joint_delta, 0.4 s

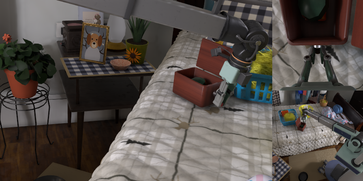R joints 8 78 232 232 10 -88 -121, 909 -80 716, -15 20 -97, 92 38 -6, 13. Torso joints 645. Base. Camera 337 -1024 1208, 27 87 -41, 96 -27 8

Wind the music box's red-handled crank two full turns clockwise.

R473495541541393287571487 B500500500
